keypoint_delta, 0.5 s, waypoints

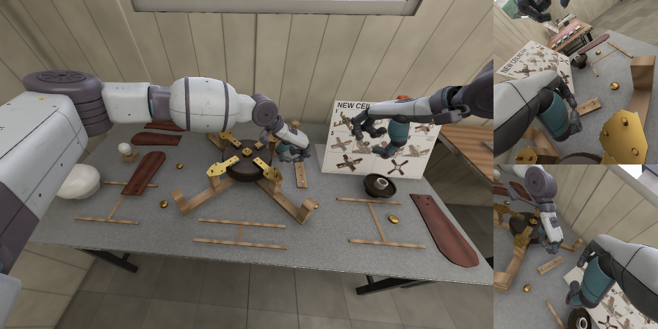R 343 340 376, 0 100 1, -37 -1 93, 22, tips 24 28 133, 25 87 135, 9 54 92. L 176 505 467, 7 100 1, -100 7 -2, 0, tips 24 -43 133, 27 -71 136, 9 -54 88. Base. Camera 615, 0 75 67, 100 0 0

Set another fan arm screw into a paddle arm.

R500500500498500504502500496t500500500i500500500m500500500 L394464485493500497501500507t500499500i500502499m500500500 B500500500
